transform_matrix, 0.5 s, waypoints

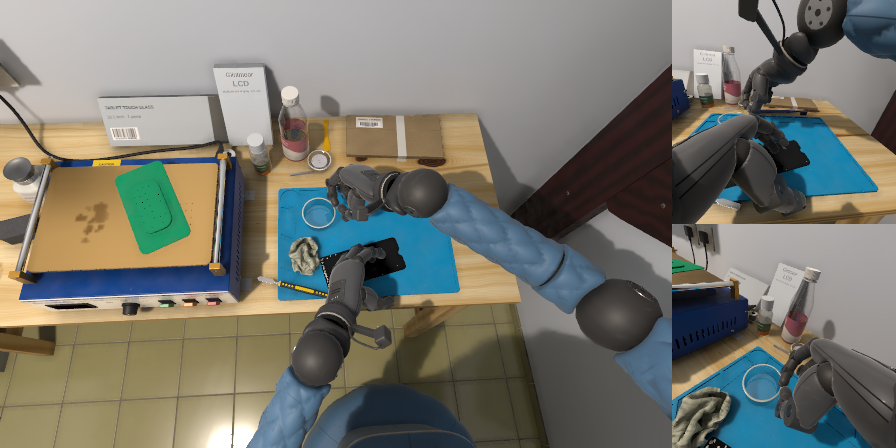R 597 153 51, -14 34 -93, 95 31 -3, 0, tips 17 37 107, 24 53 109, 6 44 66, -13 42 58. L 458 81 35, 19 -66 -73, -98 -20 -8, 68, tips 17 -4 123, 27 -89 125, 6 -90 124, -16 -90 121. Camera 274 194 728, 39 -5 -92, -5 -100 3
right matrix: -0.276 0.950 -0.144 0.597 0.887 0.310 0.343 0.153 0.371 -0.033 -0.928 0.051; gripper: 0.000; thumb: 0.017 0.037 0.107; index: 0.024 0.053 0.109; middle: 0.006 0.044 0.066; ring: -0.013 0.042 0.058
left matrix: 0.090 -0.977 0.193 0.458 -0.724 -0.197 -0.661 0.081 0.684 -0.080 -0.725 0.035; gripper: 0.068; thumb: 0.017 -0.004 0.123; index: 0.027 -0.089 0.125; middle: 0.006 -0.090 0.124; ring: -0.016 -0.090 0.121

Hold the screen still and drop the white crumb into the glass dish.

right matrix: -0.389 0.900 -0.198 0.599 0.802 0.437 0.408 0.187 0.453 0.000 -0.891 0.041; thumb: 0.018 0.041 0.106; index: 0.024 0.049 0.107; ring: -0.013 0.041 0.059
left matrix: 0.098 -0.978 0.185 0.458 -0.722 -0.198 -0.662 0.081 0.684 -0.068 -0.726 0.033; gripper: 0.069; index: 0.028 -0.089 0.125
